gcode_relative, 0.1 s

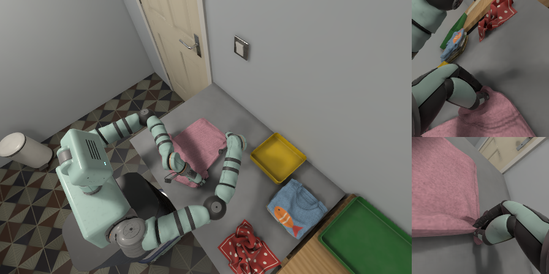R 691 -101 18, 1 0 -100, 49 87 0, 0, tips 10 39 102, 18 45 104, 2 47 105. L 423 -170 34, 2 -6 -100, -47 88 -7, 0, tips 13 -36 102, 14 -49 105, 4 -48 104. Base. Camera 371 -455 983, 22 43 -88, 77 -63 -11

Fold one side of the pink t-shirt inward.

T1 G91 G1 X-0.1 Y1.1 Z3.5 A-0.5 B0.2 C0.4 S0.0
T2 G91 G1 X0.4 Y4.3 Z8.3 A-0.5 B0.0 C-1.4 S0.0
